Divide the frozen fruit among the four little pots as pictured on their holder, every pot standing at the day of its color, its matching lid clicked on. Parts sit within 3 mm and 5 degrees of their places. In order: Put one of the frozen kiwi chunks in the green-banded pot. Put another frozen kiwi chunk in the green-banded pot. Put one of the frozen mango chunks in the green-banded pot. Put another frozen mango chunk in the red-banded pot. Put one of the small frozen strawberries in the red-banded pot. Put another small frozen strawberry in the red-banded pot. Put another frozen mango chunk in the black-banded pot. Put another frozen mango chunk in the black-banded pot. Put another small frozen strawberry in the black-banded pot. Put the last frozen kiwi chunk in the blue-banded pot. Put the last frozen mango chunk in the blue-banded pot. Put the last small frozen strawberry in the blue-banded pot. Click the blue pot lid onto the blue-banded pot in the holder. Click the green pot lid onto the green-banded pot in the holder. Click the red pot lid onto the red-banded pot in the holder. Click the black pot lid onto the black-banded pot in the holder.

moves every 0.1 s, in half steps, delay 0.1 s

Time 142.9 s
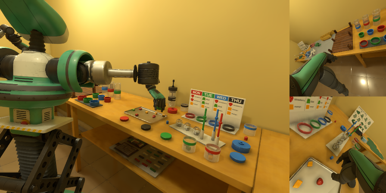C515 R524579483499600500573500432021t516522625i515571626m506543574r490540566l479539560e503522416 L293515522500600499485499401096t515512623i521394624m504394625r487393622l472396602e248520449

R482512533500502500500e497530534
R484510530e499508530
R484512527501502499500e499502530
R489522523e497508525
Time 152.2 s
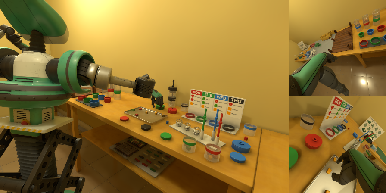C515 R524584508500600499586499449021t515522624i515572625m506543574r490540566l478539560e499534435 L293515523500600499486499401096t515512623i521394624m504394625r487393622l472396602e248520449

hold
hold
R499500499
R497508500501506501500
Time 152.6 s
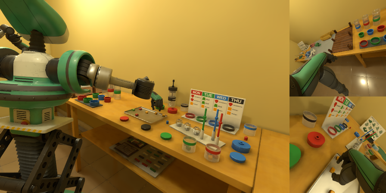C515 R524588509501600499586499449021t515522624i515572625m506543574r490540566l478539560e499535436 L293515522500600499486499401096t515512623i521394624m504394625r487393622l472396602e248520449

R497516500501510501500
R499520499500512500500
R499522499500512500500t500502500i500498500
R497522500501512501500t500504500i500496500
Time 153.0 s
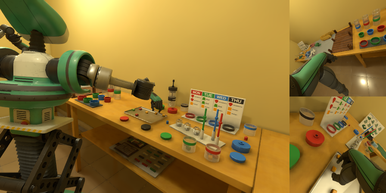C515 R523591509500600500582500443021t515522624i515572625m506543574r490540566l478539560e498537438 L293515522500600499485499401096t515512623i521394624m504394625r487393622l472396602e248520449

R497518500501510501500
R499510499500506500500t500503500i500496500
Rt500503500i500496500
Ri500496500
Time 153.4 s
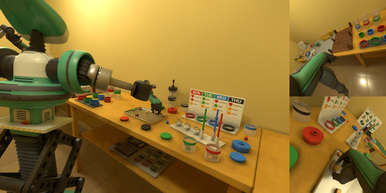C515 R523594509499600500578501438015t515526624i515568625m506543574r490540566l478539560e497539439 L293515522500600499485499401096t515512623i521394624m504394625r487393622l472396602e248520449

Rt500503500i500496500
Rt500503500i500496500
R500496500t500503500i500496500
R500478500t500503500i501496500
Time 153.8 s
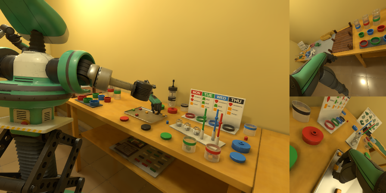C515 R523594508500600500578500438009t515529624i515563625m506543574r490540566l478539560e497539439 L293515522500600499485499401096t515512623i521394624m504394625r487393622l472396602e248520449

R500456500t500503500i501496500e507476501
R500436500t500499500i500499500
R500428500t500504499i500495499m500500499r500500499l501501499e508466500
R500438500t501509498i501492497m500500497r500500497l501500497e510458501
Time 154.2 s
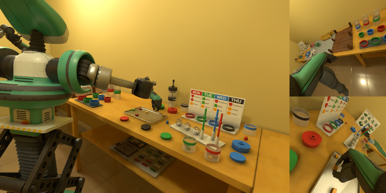C515 R523584509500600500578500438008t515529624i516561626m506543574r490540566l478539560e499533439 L293515522500600499486499401096t515512623i521394624m504394625r487393622l472396602e248520449

R501456499t501511497i501490497e508458500
R501476499m500500497r500500497l501500497e504476501
Rt501511497i502490497m500500497r500500497l501501497
Rm500500497
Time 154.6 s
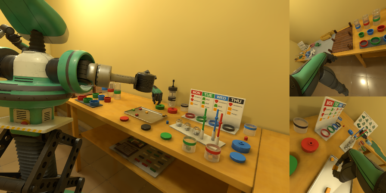C515 R523576509500600500578500438005t515532624i516560625m506543571r490540562l479539556e500527439 L293515522500600499486499401096t515512623i521394624m504394625r487393622l472396602e248520449

Rm500500497r500500497l500500498
Rm500500497r500500497l500500498
hold
R499500499m500500497r500501498l500501498 B499498500
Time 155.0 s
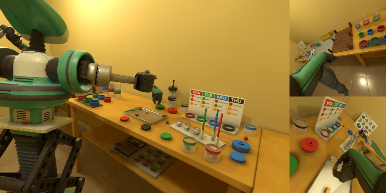C515 R523576509500600500578500438005t515532624i516560625m507544568r490540559l479539554e500527439 L293515522500600499485499401096t515512623i521394624m504394625r487393622l472396602e248520449

B498493500
Rm500500497r500501498 B497485500
B495477500
Rm500501498r499501499l500501499 B493470499
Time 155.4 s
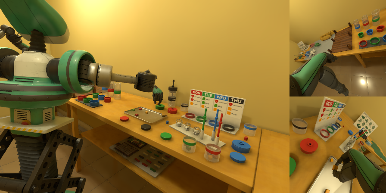C515 R526575507500600500579500438005t515532624i516560625m507544564r490541557l479540552e505527436 L296515521500600499485499401096t515512623i521394624m504394625r487393622l472396602e254520446

B491464499
B490459500
Rr500502499 B489455500
B488452499
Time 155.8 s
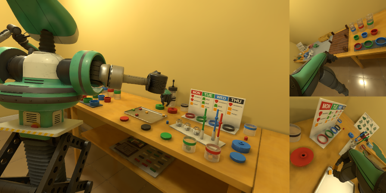C515 R542576500500600500578500438005t515532624i516560625m507545563r490542556l478541551e522527429 L312515515500600499485499401096t515512623i521394624m504394625r487393622l472396602e271520440

B488450499
B488449500
B488449500
B488450499
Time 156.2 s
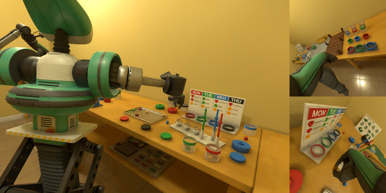C515 R564576491500600500578500438005t515532624i516560625m507545563r490543556l478541551e543527421 L334515506500600499485499401096t515512623i521394624m504394625r487393622l472396602e292520431

B489453499
B489458499
B491463500
B492468500
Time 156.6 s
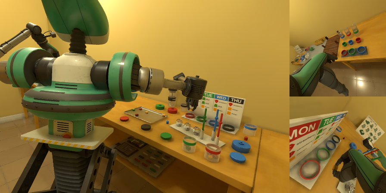C515 R583576483499600500578501438005t515532624i516560625m507545563r490543556l478541551e561527413 L353515498499600499485499401096t515512623i521394624m504394625r487393622l472396602e310520424

B494475500
B496482499
B498490499
hold
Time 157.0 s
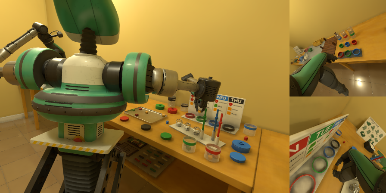C515 R593576479499600500578501438005t515532624i516560625m507545563r490543556l478541551e569527409 L363515495499600499485499401096t515512623i521394624m504394625r487393622l472396602e318520421

hold
hold
hold
hold
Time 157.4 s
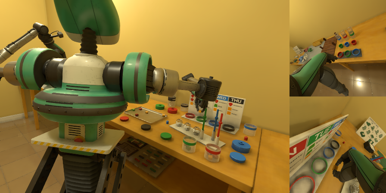C515 R592576479500600500578500438005t515532624i516560625m507545563r490543556l478541551e569527410 L362515495500600499485499401096t515512623i521394624m504394625r487393622l472396602e318520421

hold
Rt502510497
hold
hold
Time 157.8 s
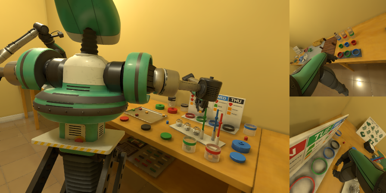C515 R593576479500600500578500437005t516532624i516560625m507545563r490543556l478541551e569527409 L363515495500600499485499401096t515512623i521394624m504394625r487393622l472396602e318520421

hold
R503504517500492500500
R504508535500482500500
R501510549500472500500
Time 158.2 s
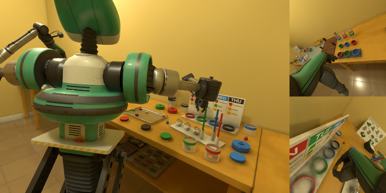C515 R593576482500600500581500441005t516532624i516560625m507545563r490543556l478541551e568528412 L363515495500600499485499401096t515512623i521394624m504394625r487393622l472396602e318520421

R496510558500466500500
R487506561500466500500
R476502561501466499500
R460498559501464499500
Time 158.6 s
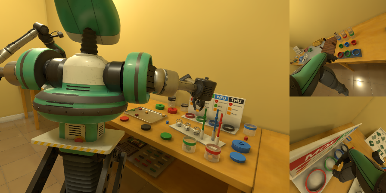C515 R591578494499600499592501462005t516532624i516560625m507545563r490543556l478541551e566529419 L363515495500600499485499401096t515512623i521394624m504394625r487393622l472396602e318520421

R448494555501464499500
R435488557500466500500
R428484558500466500500
R425484564500464500500
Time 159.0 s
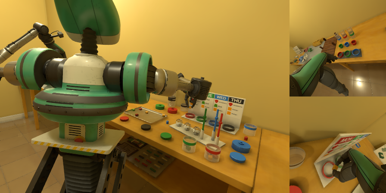C515 R581577505500600499599500484005t516532624i516560625m507545563r490543556l478541551e563530423 L363515495500600499485499401096t515512623i521394624m504394625r487393622l472396602e318520421

R433486569501464501500
R455486582503466500500
R479488589503466500500
R511492591500468500500
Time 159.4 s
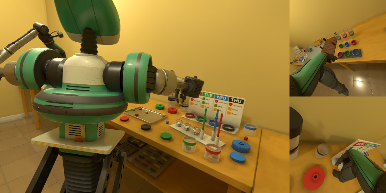C515 R567573523500600500599500514005t516532624i516560625m507545563r490543556l478541551e555529436 L363515495500600499485499401096t515512623i521394624m504394625r487393622l472396602e318520421

R541498586500470500500
R564508567503470500500
R572514541503472500500
R561518510501476499500
